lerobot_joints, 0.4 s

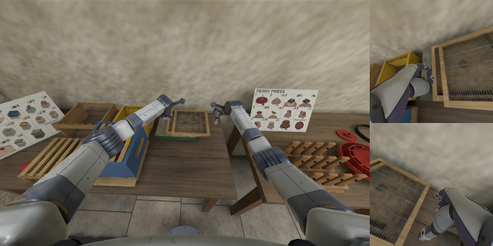R joints 49 15 -28 51 33 -54 17, 757 -203 146, 1 23 -97, 100 -5 0, 72, tips 15 -12 123, 15 106 124, 6 43 74, -10 40 66, -22 39 60. L joints 64 12 -68 52 39 -70 64, 717 102 151, -15 -13 -98, -92 -36 18, 0, tips 33 -78 94, 28 -110 121, 5 -40 64, -10 -38 59, -22 -37 55. Torso joints 791. Base. Head 0 46. Camera 131 0 744, 70 0 -72, 0 -100 0
{"right_j1.pos": 49.3, "right_j2.pos": 15.3, "right_j3.pos": -27.9, "right_j4.pos": 50.9, "right_j5.pos": 33.1, "right_j6.pos": -54.4, "right_j7.pos": 17.4, "right_grip.pos": 75, "right_thumb_x.pos": 15.2, "right_thumb_y.pos": -12.0, "right_thumb_z.pos": 122.8, "right_index_x.pos": 15.2, "right_index_y.pos": 105.8, "right_index_z.pos": 123.6, "right_middle_x.pos": 6.5, "right_middle_y.pos": 43.5, "right_middle_z.pos": 74.2, "right_ring_x.pos": -10.2, "right_ring_y.pos": 40.1, "right_ring_z.pos": 65.7, "right_little_x.pos": -21.7, "right_little_y.pos": 38.7, "right_little_z.pos": 59.8, "left_j1.pos": 64.1, "left_j2.pos": 11.8, "left_j3.pos": -68.1, "left_j4.pos": 51.8, "left_j5.pos": 38.8, "left_j6.pos": -70.0, "left_j7.pos": 63.6, "left_grip.pos": 0, "left_thumb_x.pos": 32.5, "left_thumb_y.pos": -78.3, "left_thumb_z.pos": 94.3, "left_index_x.pos": 28.5, "left_index_y.pos": -109.9, "left_index_z.pos": 120.8, "left_middle_x.pos": 5.2, "left_middle_y.pos": -40.0, "left_middle_z.pos": 63.7, "left_ring_x.pos": -10.1, "left_ring_y.pos": -37.6, "left_ring_z.pos": 58.5, "left_little_x.pos": -22.3, "left_little_y.pos": -37.1, "left_little_z.pos": 54.7, "t1.pos": 791.4, "forward.pos": 0.0, "left.pos": 0.0, "turn_left.pos": 0.0, "pan.pos": 0.1, "tilt.pos": 45.9}

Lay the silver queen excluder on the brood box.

{"right_j1.pos": 52.9, "right_j2.pos": 11.1, "right_j3.pos": -27.5, "right_j4.pos": 35.9, "right_j5.pos": 35.0, "right_j6.pos": -45.2, "right_j7.pos": 11.3, "right_grip.pos": 75, "right_thumb_x.pos": 15.2, "right_thumb_y.pos": -11.4, "right_thumb_z.pos": 123.1, "right_index_x.pos": 15.8, "right_index_y.pos": 105.7, "right_index_z.pos": 123.3, "right_middle_x.pos": 6.5, "right_middle_y.pos": 43.5, "right_middle_z.pos": 74.2, "right_ring_x.pos": -10.2, "right_ring_y.pos": 40.2, "right_ring_z.pos": 65.8, "right_little_x.pos": -21.4, "right_little_y.pos": 38.7, "right_little_z.pos": 59.8, "left_j1.pos": 62.9, "left_j2.pos": 7.9, "left_j3.pos": -68.0, "left_j4.pos": 43.0, "left_j5.pos": 37.4, "left_j6.pos": -64.7, "left_j7.pos": 62.9, "left_grip.pos": 0, "left_thumb_x.pos": 32.5, "left_thumb_y.pos": -78.3, "left_thumb_z.pos": 94.3, "left_index_x.pos": 28.4, "left_index_y.pos": -109.8, "left_index_z.pos": 120.9, "left_middle_x.pos": 5.2, "left_middle_y.pos": -40.1, "left_middle_z.pos": 63.6, "left_ring_x.pos": -10.1, "left_ring_y.pos": -37.6, "left_ring_z.pos": 58.5, "left_little_x.pos": -22.2, "left_little_y.pos": -37.0, "left_little_z.pos": 54.8, "t1.pos": 791.5, "forward.pos": 0.0, "left.pos": 0.0, "turn_left.pos": 0.0, "pan.pos": 0.1, "tilt.pos": 45.9}
